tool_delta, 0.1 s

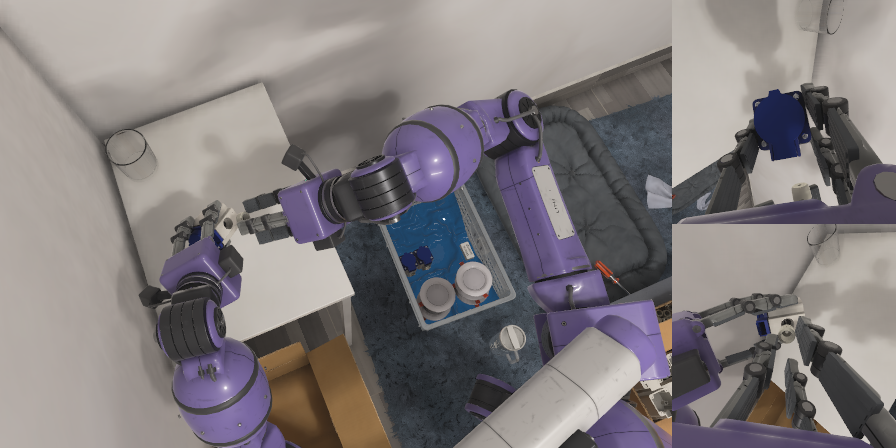R -151 827 307, -77 64 5, 54 61 58, 16. L -231 874 309, -11 65 75, -48 -70 53, 51. Camera 1062, -3 94 35, 100 3 0

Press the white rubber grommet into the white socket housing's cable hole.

R500500500500500500492 L499502498499500494485
